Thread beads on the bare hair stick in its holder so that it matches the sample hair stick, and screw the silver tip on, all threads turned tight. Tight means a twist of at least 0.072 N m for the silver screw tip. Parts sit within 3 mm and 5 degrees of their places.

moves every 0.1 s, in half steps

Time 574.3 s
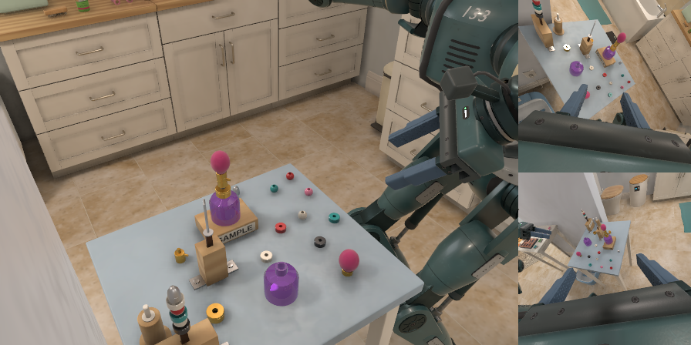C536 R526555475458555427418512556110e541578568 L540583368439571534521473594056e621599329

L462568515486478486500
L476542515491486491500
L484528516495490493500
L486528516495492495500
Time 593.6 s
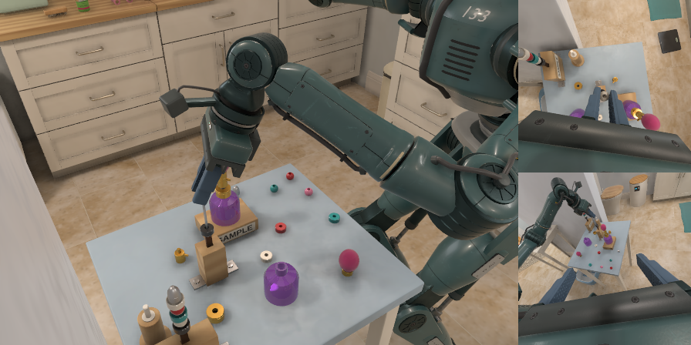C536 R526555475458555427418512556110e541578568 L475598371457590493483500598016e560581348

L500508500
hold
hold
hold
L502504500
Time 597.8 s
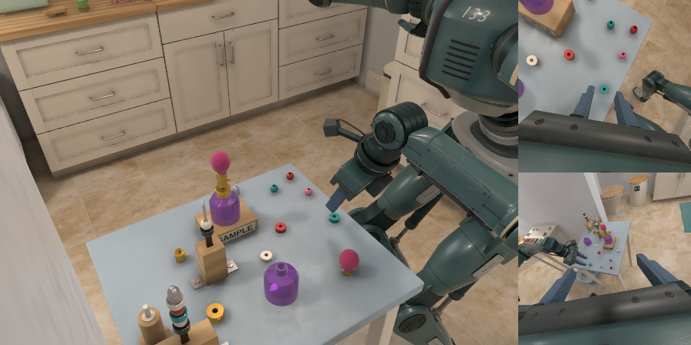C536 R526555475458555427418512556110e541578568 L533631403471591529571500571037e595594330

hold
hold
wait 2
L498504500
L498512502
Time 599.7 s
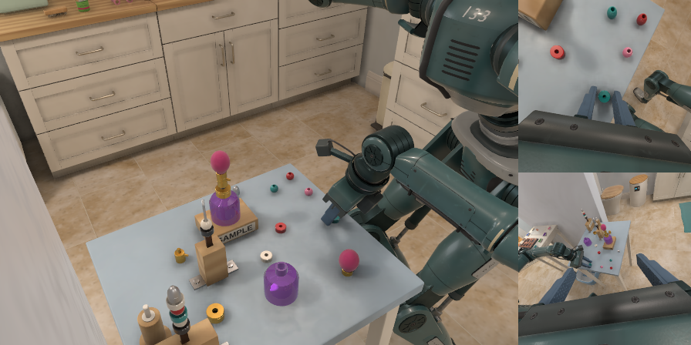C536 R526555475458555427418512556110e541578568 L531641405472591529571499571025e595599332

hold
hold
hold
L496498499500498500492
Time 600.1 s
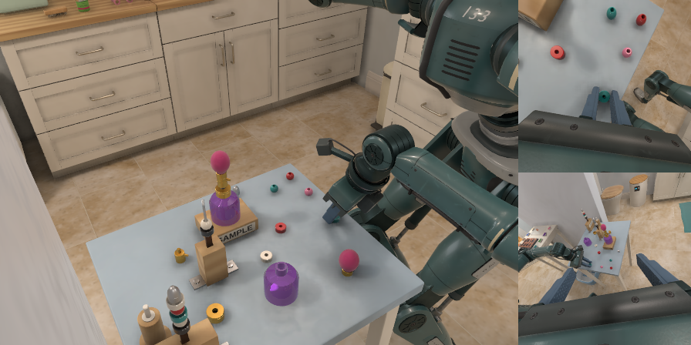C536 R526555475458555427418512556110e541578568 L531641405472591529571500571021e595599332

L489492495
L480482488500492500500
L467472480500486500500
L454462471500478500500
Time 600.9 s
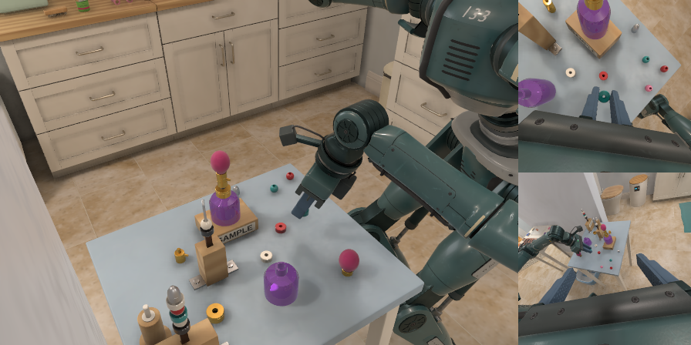C536 R526555475458555427418512556110e541578568 L513626393464591519545499589021e586595333

L437446459498464500500e459478511
L437446459500464502500
L436446457500464502500
L439448459498464500500
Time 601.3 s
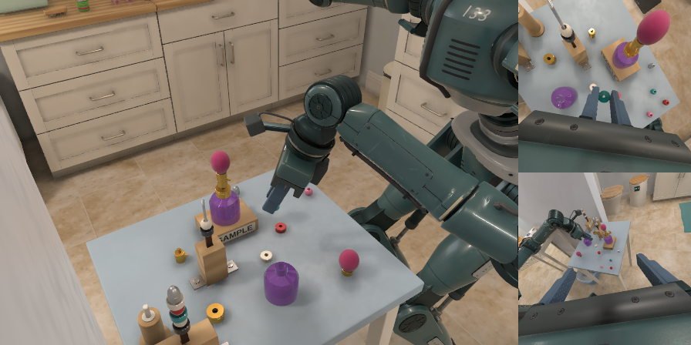C536 R526555475458555427418512556110e541578568 L499614385460591509520499598021e577591336

L439446459498464500500
L439446459500464500500
L439446459500466500500
L443452463498470500500
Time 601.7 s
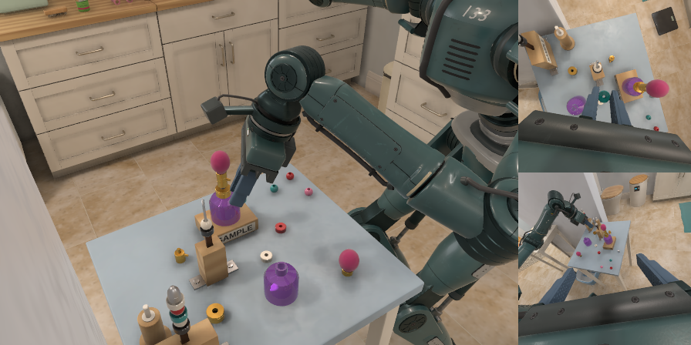C536 R526555475458555427418512556110e541578568 L486603376460592498495499600021e567585342

L452458468498474502500
L465468476500482502500
L476478485500490500500
L487488492
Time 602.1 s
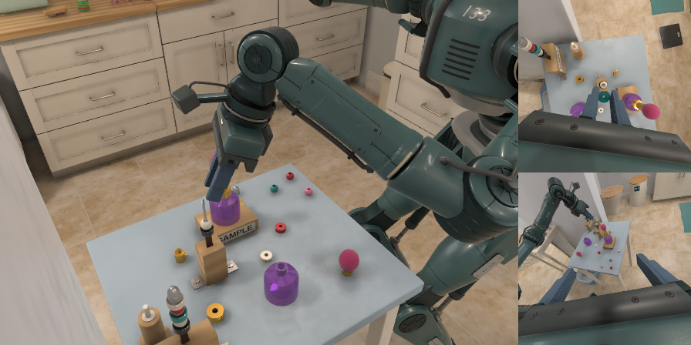C536 R526555475458555427418512556110e541578568 L479597372461592494483500599021e561580346

hold
hold
L500500500
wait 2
L498500500
L494502499
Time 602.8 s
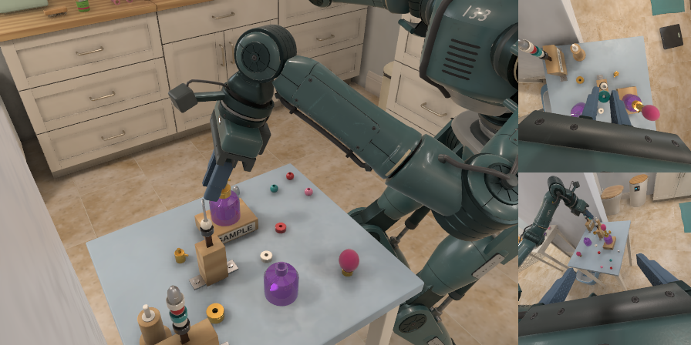C536 R526555475458555427418512556110e541578568 L479596371460592493483500599021e561580346

L490502497
L490502497
L490502499
L490502499
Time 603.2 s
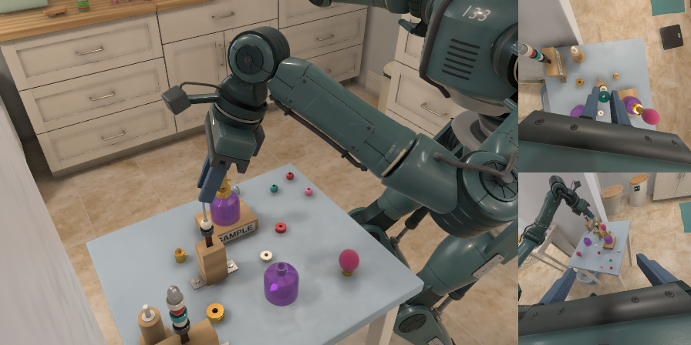C536 R526555475458555427418512556110e541578568 L477597371460592493483500599021e560580347

L490502499
L490502497
L492502499
L496506500
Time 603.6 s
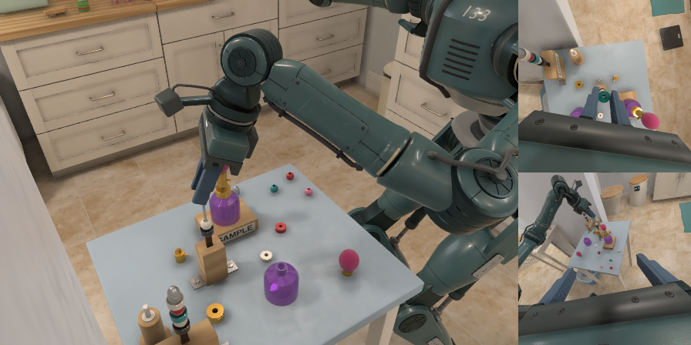C536 R526555475458555427418512556110e541578568 L474597371460592494483500599021e559579349

L500508500
L502510498
L500508498
L500504500
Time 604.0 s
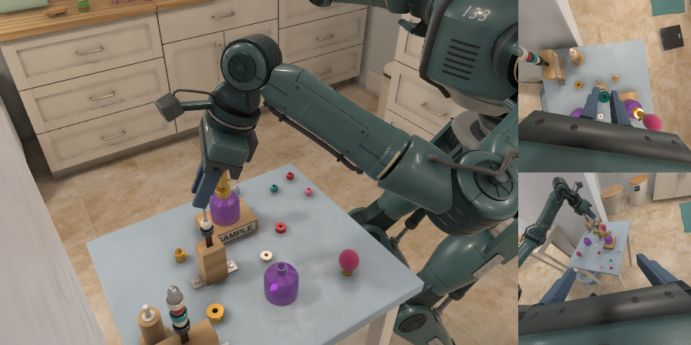C536 R526555475458555427418512556110e541578568 L474599371460592493483500599021e559580348

hold
hold
hold
L500506500
L500512500
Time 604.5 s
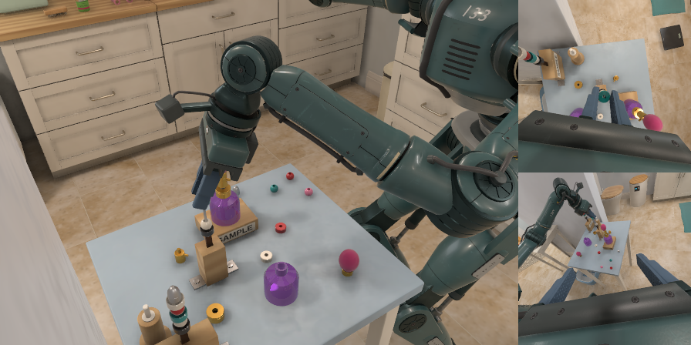C536 R526555475458555427418512556110e541578568 L475600371460592493483500599021e559580348

L500522500
L500528502
L500534502
L498534500
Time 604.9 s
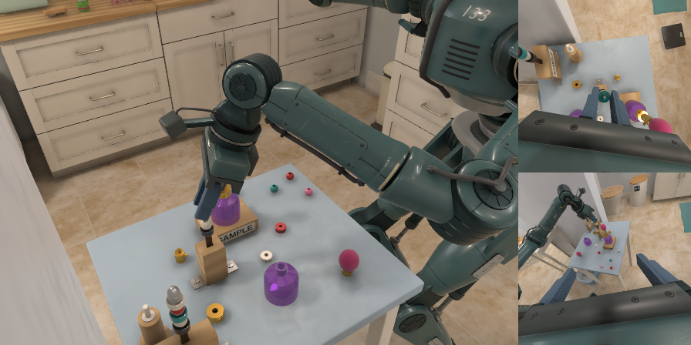C536 R526555475458555427418512556110e541578568 L474606371460592493483500599021e560583348

L498526500
L500516500
hold
L500502500
L500502500
hold
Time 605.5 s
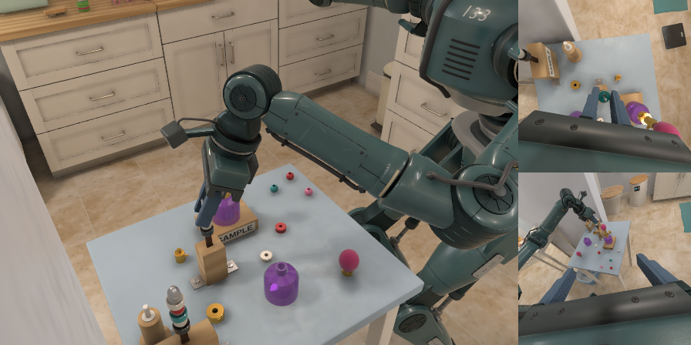C536 R526555475458555427418512556110e541578568 L474609371460591493483500599021e561585348

L500502500500500500516
L500500500
L500498500
L500494500
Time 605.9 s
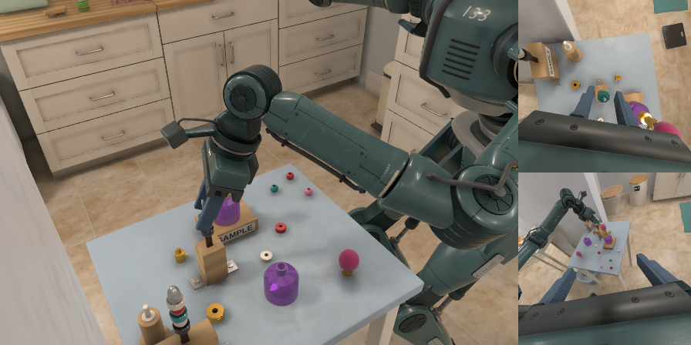C536 R526555475458555427418512556110e541578568 L474609371460592493483500599037e561585348

L502492500
L510494501
L525498505
L546508516
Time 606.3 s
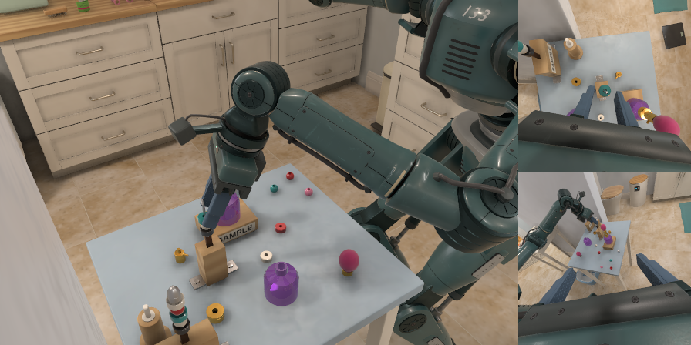C536 R526555475458555427418512556110e541578568 L478608372460591493483500599037e562585346

L562514533
L569522554
L568528574500502500500
L561532589500508500500
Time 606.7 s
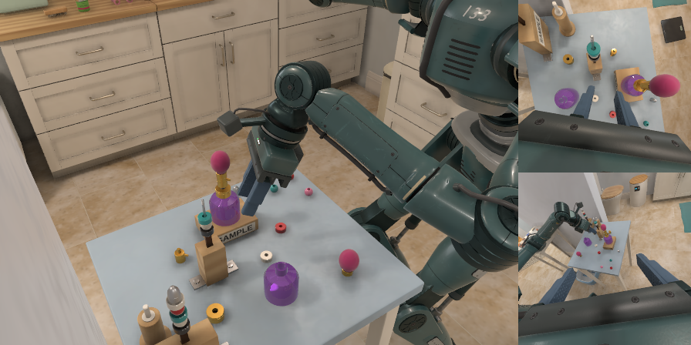C536 R526555475458555427418512556110e541578568 L493613384460591494484500599037e568589343

L554532596500512502500
L549530603500514502500
L543528606500514500500
L541526604500514500500
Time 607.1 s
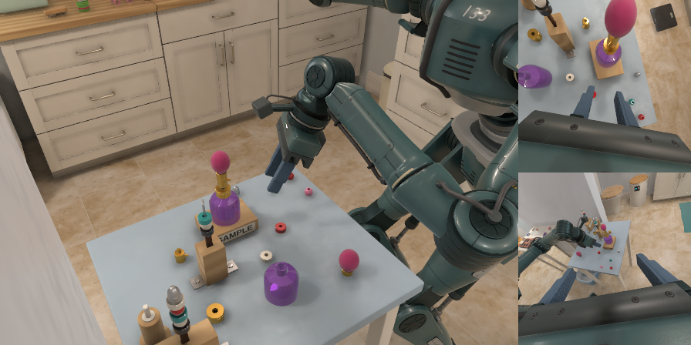C536 R526555475458555427418512556110e541578568 L503619406458591497494500600037e565595347

L539524604500514500500
L539526606502514502500
L537528604502514502500e466516551
L531532591500512502500e467502544
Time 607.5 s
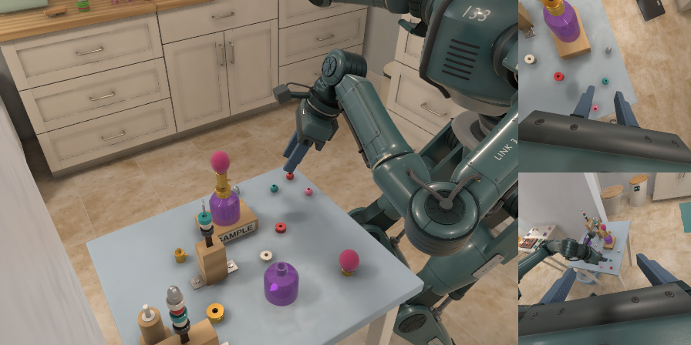C536 R526555475458555427418512556110e541578568 L511625427457590502504500600037e558599358

L523532574500510500500e473504542
L514530547500508500500
L505526524
L501514508
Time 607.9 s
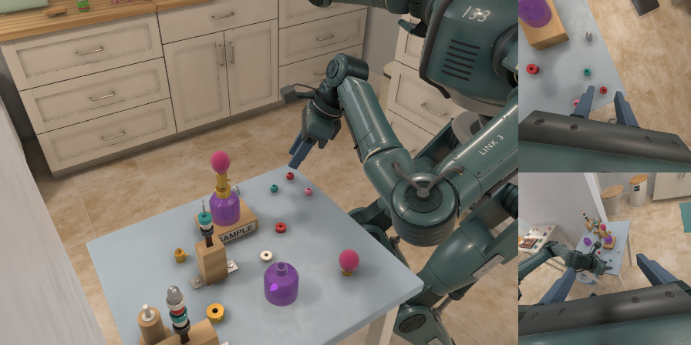C536 R526555475458555427418512556110e541578568 L514631436457590504509500600037e554601364

hold
L500500500
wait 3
L498504498
L496512499
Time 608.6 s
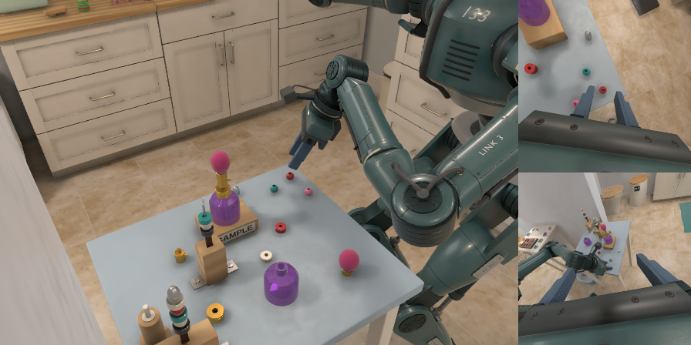C536 R526555475458555427418512556110e541578568 L514631436457590504509500600037e555601364

L494524499
L492530501
L492534501
L492534501
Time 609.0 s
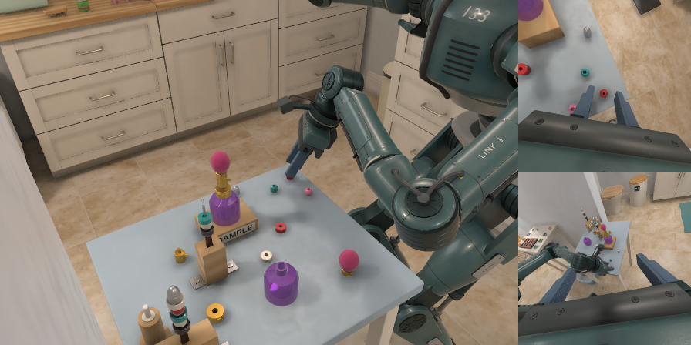C536 R526555475458555427418512556110e541578568 L512637436457590504509500600037e556604364

L494526499
L496516500
L498508500
hold
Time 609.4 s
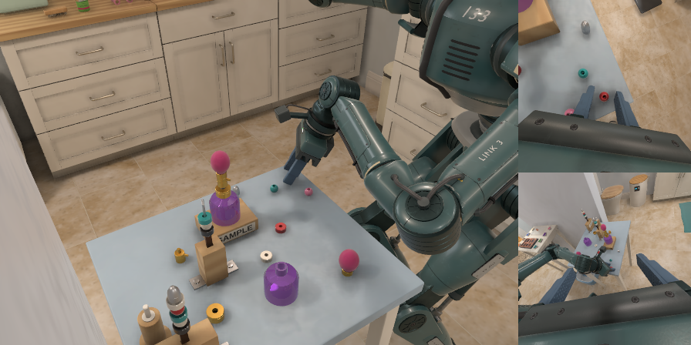C536 R526555475458555427418512556110e541578568 L511641436457590504509500600037e557605364

L500500500
hold
L500500500500500500473
hold
hold
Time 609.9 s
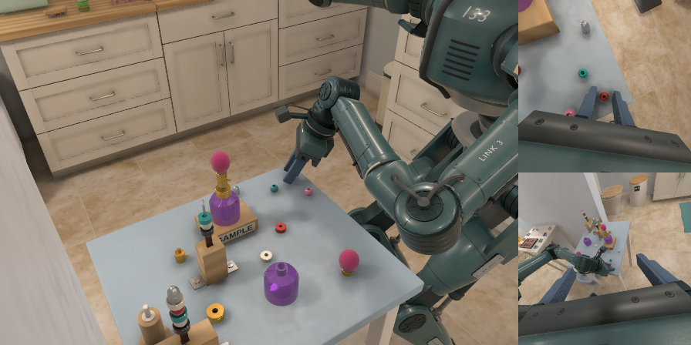C536 R526555475458555427418512556110e541578568 L511641436457590504509500600024e557605364

hold
hold
hold
L500498500
L500492496
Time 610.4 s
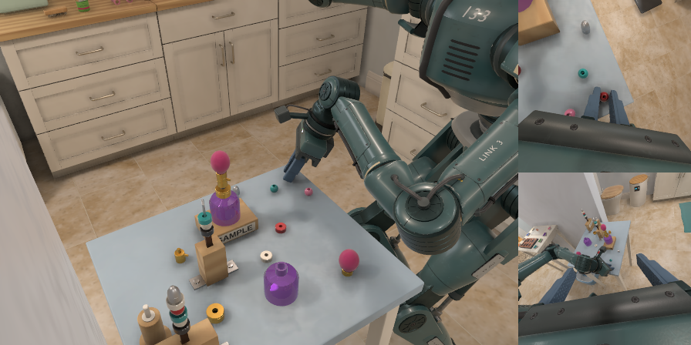C536 R526555475458555427418512556110e541578568 L511641436457590504509500600017e557605364

L499480488
L497466474500498500500
L493452459500496500500
L483442442500494500500
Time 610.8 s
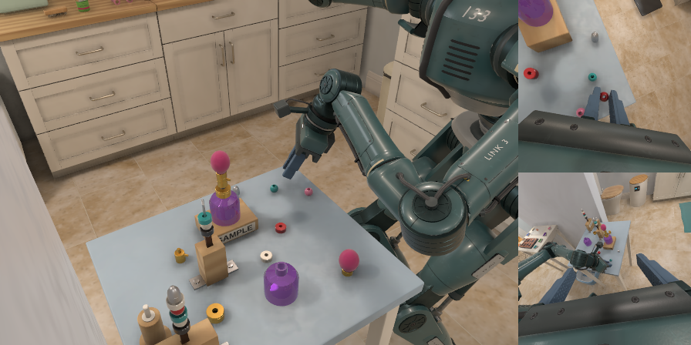C536 R526555475458555427418512556110e541578568 L510634431457590503507500600017e557602360

L475440428500492498500
L470442419500490500500
L468444417500488500500
L464448416500488500500
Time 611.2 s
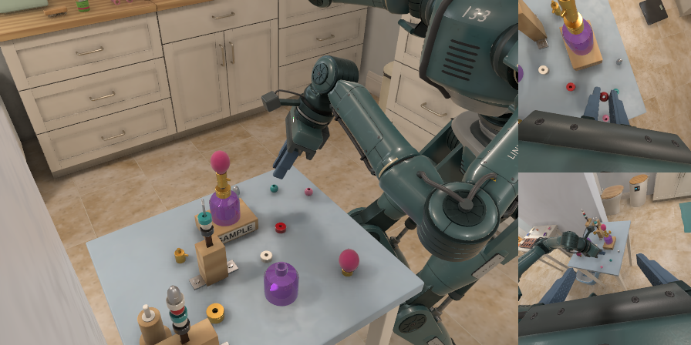C536 R526555475458555427418512556110e541579568 L504622415457590501500500600017e561594351

L460450416498488500500
L460452416498490500500
L460450416500490500500
L456450419500488500500
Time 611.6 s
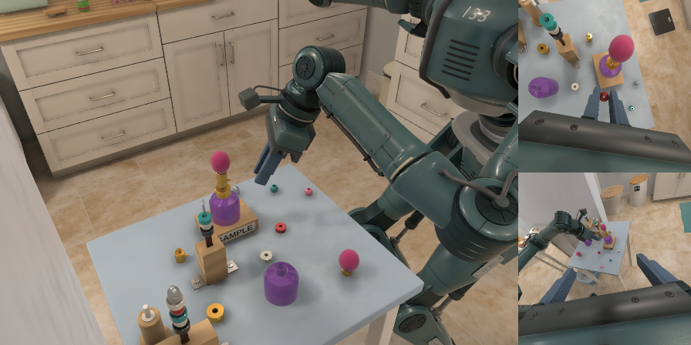C536 R526555475458555427418512556110e541578568 L495611397457590497493500600017e564588345

L454450419500488500500
L452452421500490500500
L452456421500492500500
L456464433498494500500
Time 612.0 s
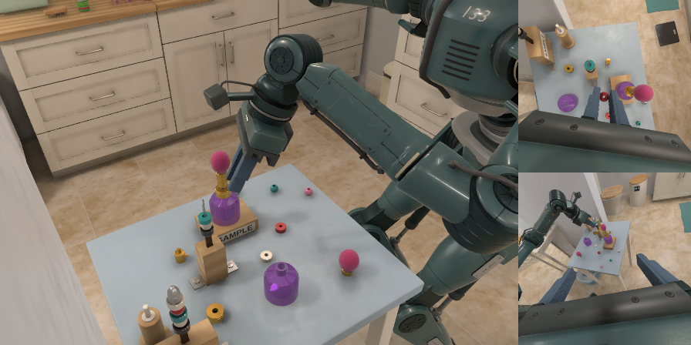C536 R526555475458555427418512556110e541578568 L485601380458591494485499599017e564582344

L461470444498496500500
L471480461
L481488476500498502500
hold
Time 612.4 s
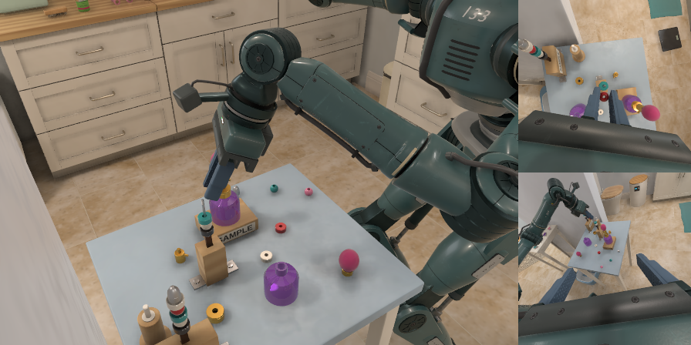C536 R526555475458555427418512556110e541578568 L479597372458590493483500599017e562578345

hold
hold
L500502500
hold
hold
L500500500
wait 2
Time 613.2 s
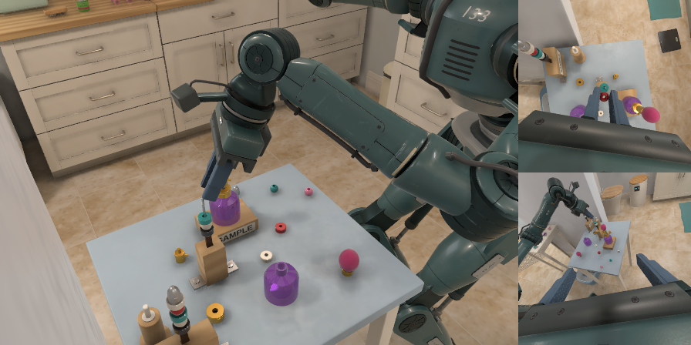C536 R526555475458555427418512556110e541578568 L478596371457590493483500598017e562578345

L496500500
L492500499
L490502499
L492502497
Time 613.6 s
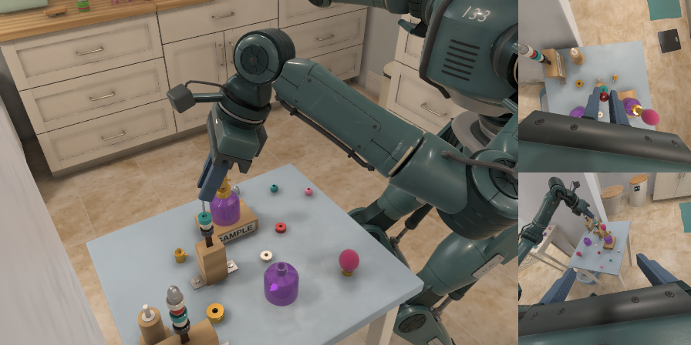C536 R526555475458555427418512556110e541578568 L477597371458590493483500599017e561578345

L492502497
L490500499
L490502499
L492502499
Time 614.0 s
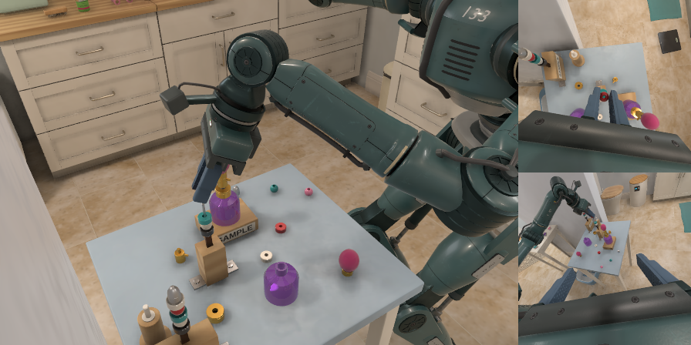C536 R526555475458555427418512556110e541578568 L475597371458590493483500598017e560578346

L496504499
L498508500
L500510500
L500510500
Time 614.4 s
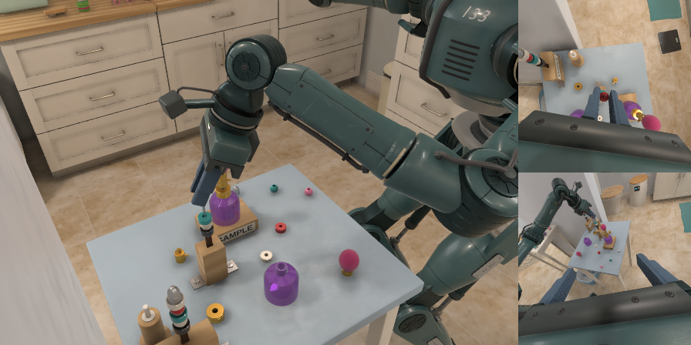C536 R526555475458555427418512556110e541578568 L474598371457590493483500598017e560578347

hold
hold
hold
L500502500
L500508500
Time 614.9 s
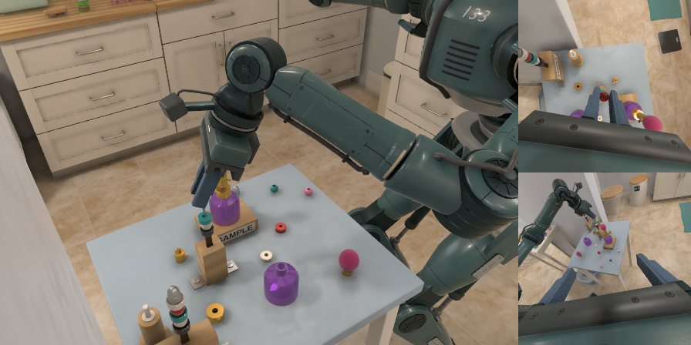C536 R526555475458555427418512556110e541578568 L474599371457590493483500598017e560579346

L500516500
L500524500
L500526502
L500526502
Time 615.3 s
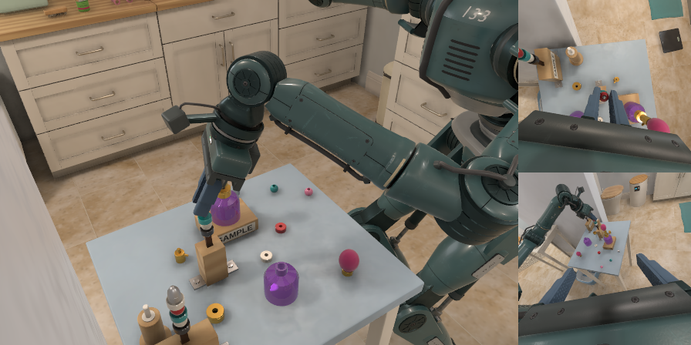C536 R526555475458555427418512556110e541578568 L474604371457590493483500599017e561581346

L500518500
L498512498
hold
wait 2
L500502500500500498520
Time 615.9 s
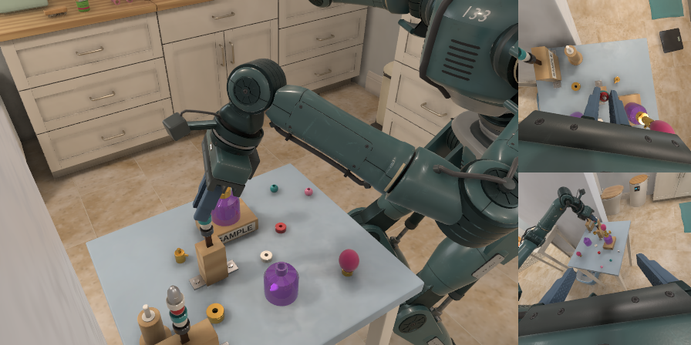C536 R526555475458555427418512556110e541578568 L474606371457590493483500598017e562582346

L500500500
L500496500500500500500
L502494500
L508496501
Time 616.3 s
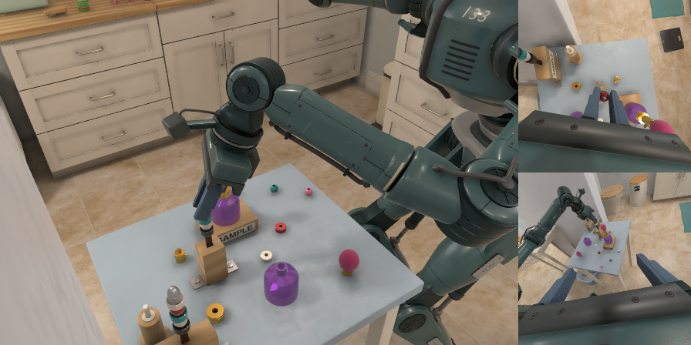C536 R526555475458555427418512556110e541579568 L474606371458590493483500598017e561582346

L521502504
L539512505500498500500
L554522510500496502500
L565538520500494502500
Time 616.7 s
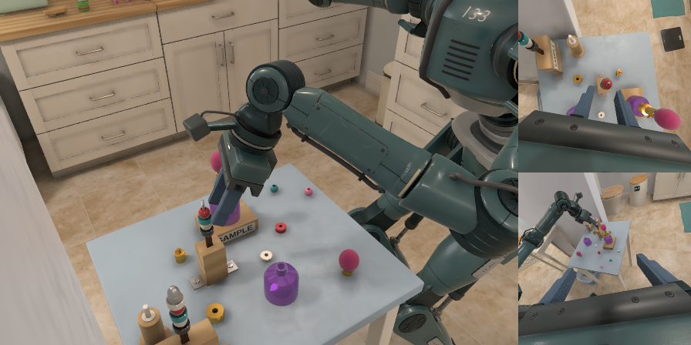C536 R526555475458555427418512556110e541578568 L482608372457590492481500598037e566584342

L570554530500494502500
L567566536498494500500
L557570539498494500500
L542568533500494502500
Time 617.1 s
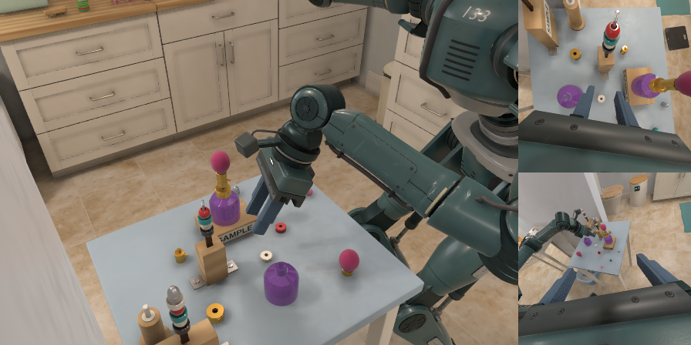C536 R526555475458555427418512556110e541578568 L496621379456589489477501597037e574590338

L527560523
L513544510500498500500
L504530503
L502514500
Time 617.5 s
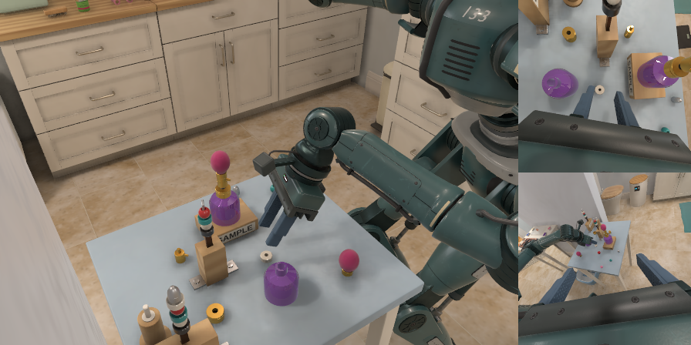C536 R526555475458555427418512556110e541578568 L499631382456589488475500597037e577595338

hold
L500500500
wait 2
L498504498
L498510496
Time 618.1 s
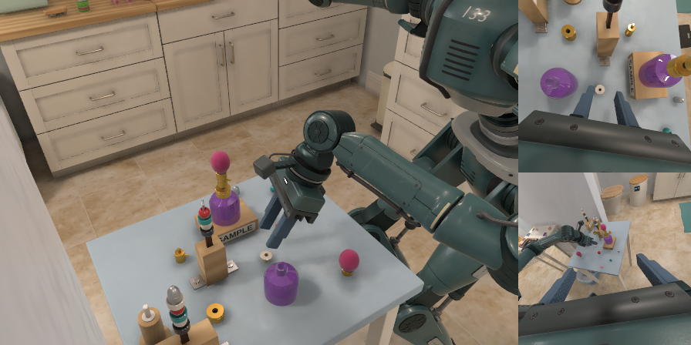C536 R526555475458555427418512556110e541578568 L499631382456589488475500597037e577595338

L497522494
L495530493500498500500
L493536491
L493534491
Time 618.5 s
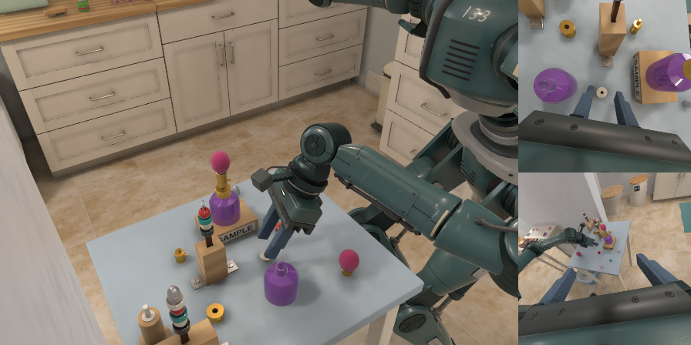C536 R526555475458555427418512556110e541578568 L498637380456589488474500597037e578597338

L495526493
L498514496
L500506498
L500502500
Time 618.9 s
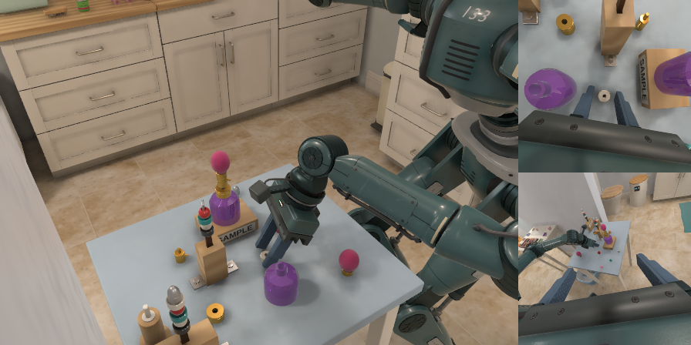C536 R526555475458555427418512556110e541578568 L498641379456589488474500597037e579598338

hold
hold
L500500500500500500477
hold
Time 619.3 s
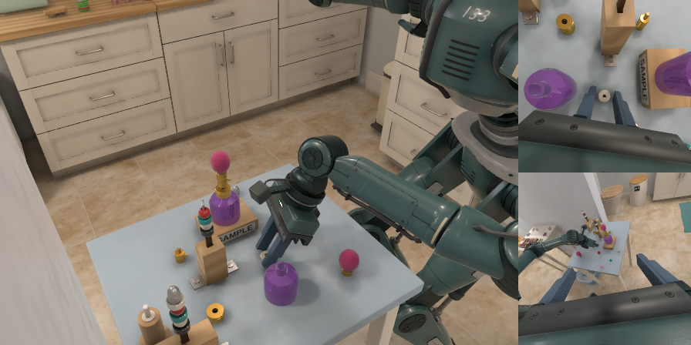C536 R526555475458555427418512556110e541578568 L498641379456589488474500597026e579598338

hold
hold
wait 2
L498494500500500500493
L496486502
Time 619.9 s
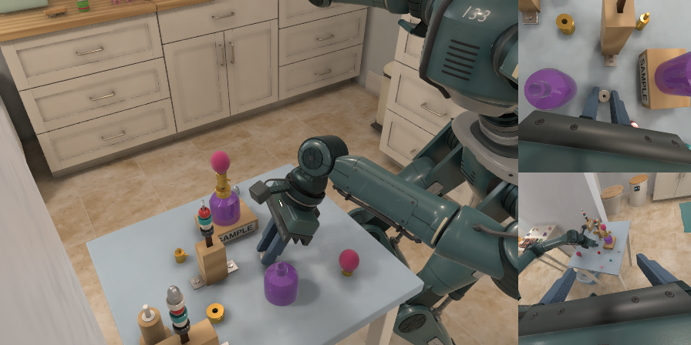C536 R526555475458555427418512556110e541578568 L498641379456589488474500597020e579598338

L491470505
L487450506
L482428504
L478412501
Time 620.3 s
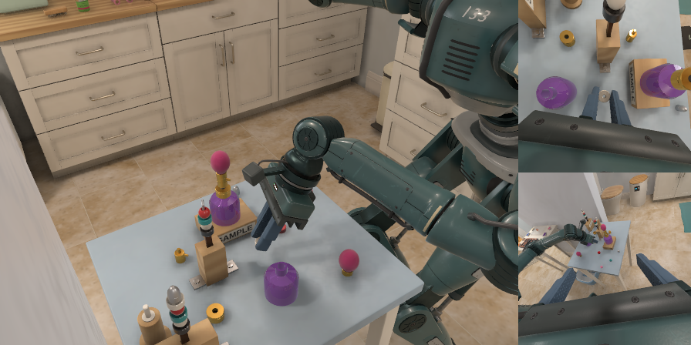C536 R526555475458555427418512556110e541578568 L495631380456589488474500597020e575595339

L473404495
L472402489e470456506
L472402483e472452505
L467404480
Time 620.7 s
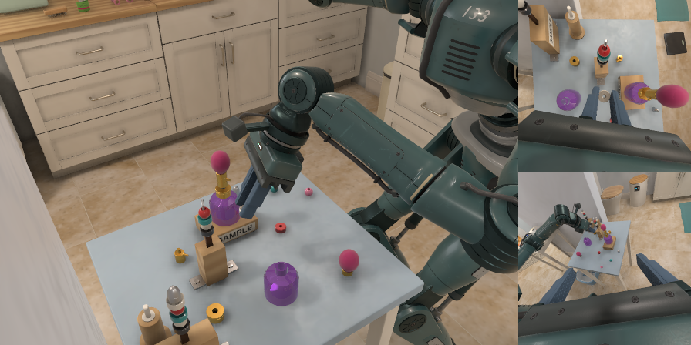C536 R526555475458555427418512556110e541578568 L489610378456589488474500597020e568586341

L461418475
L458440473
L463464474
L472484481
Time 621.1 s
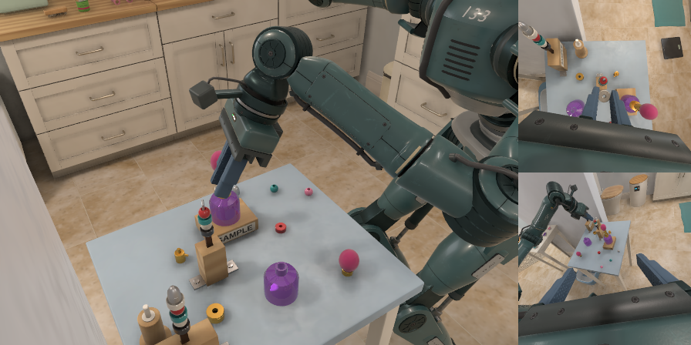C536 R526555475458555427418512556110e541578568 L481597373457589488474500597020e563579344

L482496488
L491500495
L498500498
hold
